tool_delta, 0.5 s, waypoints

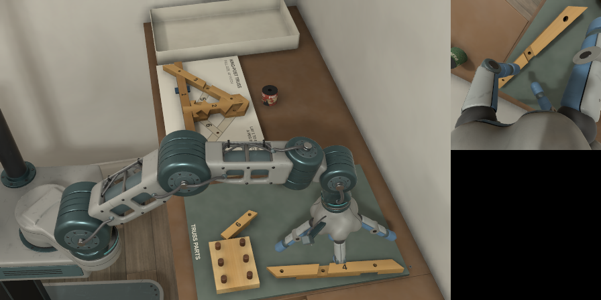R 231 1018 651, 12 99 -1, -3 2 100, 38, tips 0 -29 157, 124 0 138, 0 28 157, -124 0 138. Base. Camera 1115, -1 73 68, 100 2 0

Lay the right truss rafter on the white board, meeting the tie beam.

R497484534498513497501t500500500i500500500m500500500r500500499 B500500500
